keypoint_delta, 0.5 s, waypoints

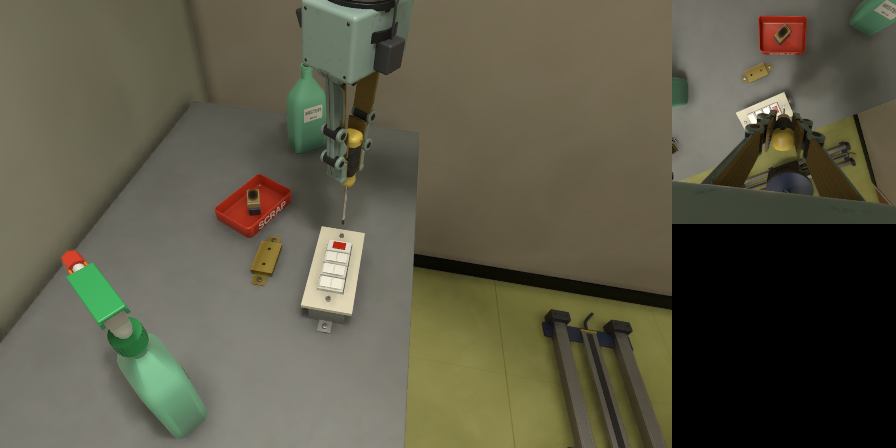R 36 396 499, 0 100 -1, 65 0 76, 31. Base. Camera 631, 4 74 67, 100 -5 0

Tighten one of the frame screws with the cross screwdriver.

R500511500520501524480500478 B500500500
